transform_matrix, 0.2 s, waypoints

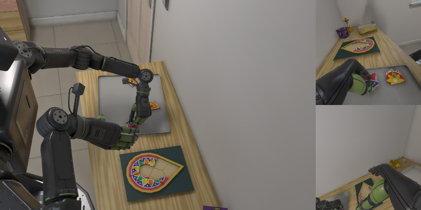R 387 -73 449, 33 65 -68, 87 -50 -6, 96, tips 15 -12 123, 21 106 124, 4 106 125, -13 107 122, -28 104 102. L 448 248 31, -42 -14 -89, -32 95 0, 0, tips 15 -36 124, 16 -56 126, 6 -43 71, -10 -40 63, -21 -39 57. Base. Camera 390 -673 1264, 12 63 -77, 99 -9 8
right matrix: 0.377 0.867 0.326 0.387 0.572 -0.495 0.654 -0.073 0.729 -0.060 -0.682 0.449; gripper: 0.096; thumb: 0.015 -0.012 0.123; index: 0.021 0.106 0.124; middle: 0.004 0.106 0.125; ring: -0.013 0.107 0.122; little: -0.028 0.104 0.102
left matrix: -0.847 -0.321 -0.424 0.448 -0.287 0.947 -0.143 0.248 0.447 0.001 -0.894 0.031; gripper: 0.000; thumb: 0.015 -0.036 0.124; index: 0.016 -0.056 0.126; middle: 0.006 -0.043 0.071; ring: -0.010 -0.040 0.063; little: -0.021 -0.039 0.057
base: 0.000 0.000 0.000

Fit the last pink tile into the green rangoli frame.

right matrix: 0.378 0.867 0.326 0.387 0.572 -0.495 0.654 -0.073 0.728 -0.060 -0.683 0.449
left matrix: -0.847 -0.322 -0.424 0.449 -0.288 0.947 -0.143 0.249 0.448 0.001 -0.894 0.041; thumb: 0.016 -0.045 0.122; index: 0.017 -0.047 0.124; middle: 0.006 -0.043 0.069; ring: -0.010 -0.040 0.061; little: -0.020 -0.039 0.056
